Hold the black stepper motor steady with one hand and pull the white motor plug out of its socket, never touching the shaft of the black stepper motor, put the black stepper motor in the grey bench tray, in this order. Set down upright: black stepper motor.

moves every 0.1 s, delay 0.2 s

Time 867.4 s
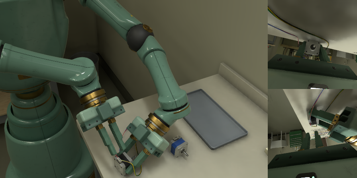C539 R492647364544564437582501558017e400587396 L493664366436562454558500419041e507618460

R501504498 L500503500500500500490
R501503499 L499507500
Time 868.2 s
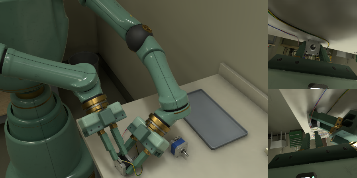C539 R493650363544564437582501558017e401590397 L494665366436561453558500419042e507618459

R501507499
R501509499
R501508499
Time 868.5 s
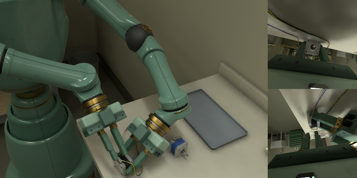C539 R493650363544564437582501558017e401591398 L494665366436561453558500419042e507618459

hold
R500501500
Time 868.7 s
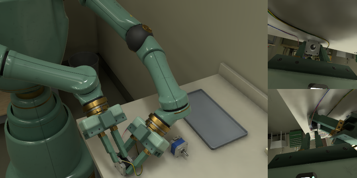C539 R493652362544564437582501558017e401592398 L494665366436561453559500419042e507618459

hold
R500500499
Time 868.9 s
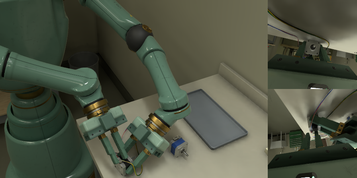C539 R493653362544564437582501558017e402593399 L494665366436561453559500419042e507618459

R500500499500500500483
hold
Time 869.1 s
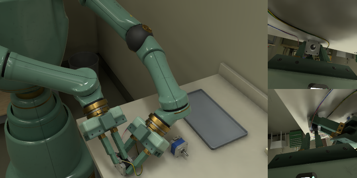C539 R493653362544564437582501558017e402593399 L494665366436561453559500419042e507618459

hold
hold
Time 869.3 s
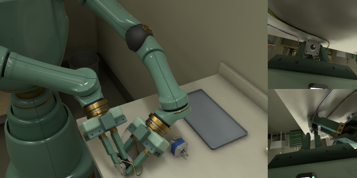C539 R493653362544564437581501558004e401593399 L493665366436561453558500419042e507618459

hold
hold
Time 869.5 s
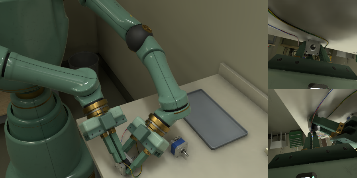C539 R493653362544564437581501558004e402593399 L493665366436561453558500419042e507618459

R500500499
R500498499
R500496499
R500494499
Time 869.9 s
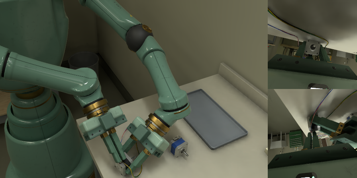C539 R493653362544564437582500558004e401593399 L493665366436561453559500419042e507618459

R500492499
R500490500
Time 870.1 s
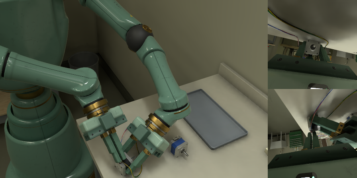C539 R493653362544565438582500558004e401593398 L493665366436561453558500419042e507618459

R500489500
R500487500
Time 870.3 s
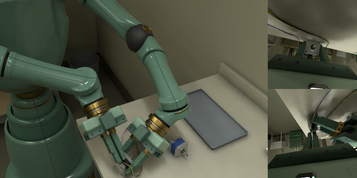C539 R493653362544565438582500558005e401592398 L493665366435560453558500419042e507618459

R499490501
R500496501 L500507502
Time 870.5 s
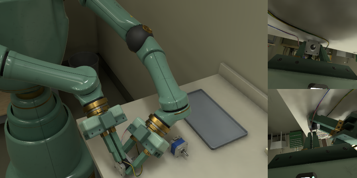C539 R493652362544565438582500558004e401591398 L493664366435560453558500419042e507618459

hold
hold
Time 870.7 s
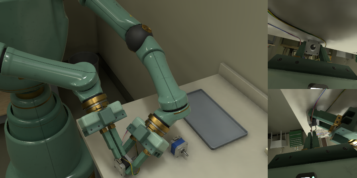C539 R493648362544564437582500558004e401589397 L493665366436561453559500419042e507618459

hold
hold
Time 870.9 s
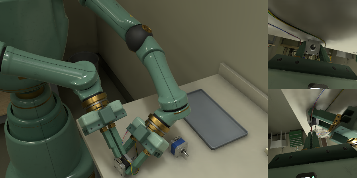C539 R493648362544564437582501558004e401589397 L493665366436561453559500419042e507618459

L503498504
L507490508
L518486514
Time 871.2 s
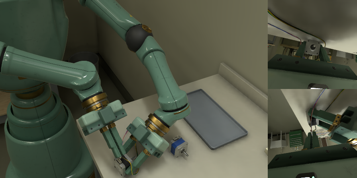C539 R493648362544564437582501558004e401589397 L493665366436561454559500419042e507618459

R499500501 L527486521
R499507501 L531482525
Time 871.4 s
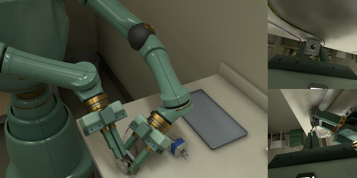C539 R494648362544564437582501558004e401589397 L496663368436562454558500419042e508618461

R500514501501500500500 L531476525e517486520
R500518501 L529469524500497500500e519484526
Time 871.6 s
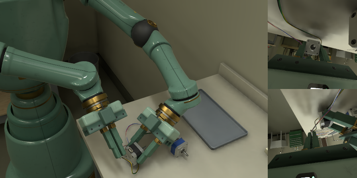C539 R494648362544564437582501558004e401589397 L501661372437562454559500419042e511617464

R499520501501500501500 L527467525500493500500e520486533
R499521501501500501500 L526479525500488501500e517492539
